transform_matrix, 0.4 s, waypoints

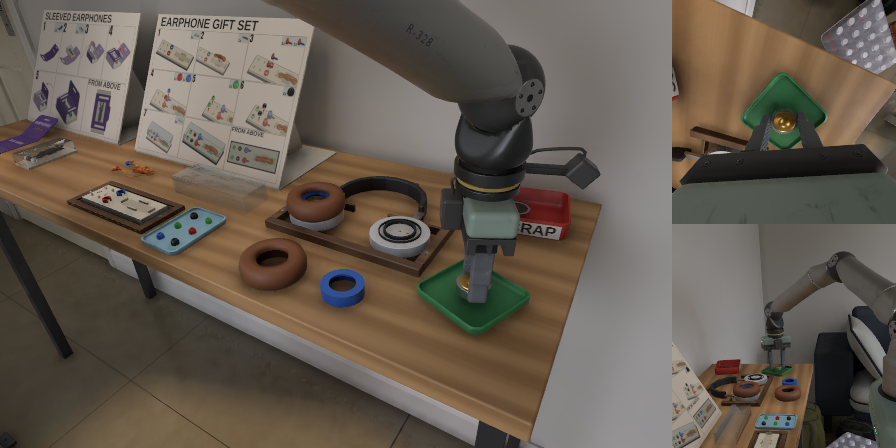R 461 -507 29, 0 0 -100, -91 -42 0, 38. Camera 29 -608 374, 70 48 -53, 53 -84 -6
matrix: 0.421 -0.907 0.002 0.461 -0.907 -0.421 -0.005 -0.507 0.005 0.000 -1.000 0.029; gripper: 0.038

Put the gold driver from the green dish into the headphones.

matrix: 0.421 -0.907 0.002 0.483 -0.907 -0.421 -0.004 -0.465 0.005 0.000 -1.000 0.073; gripper: 0.028
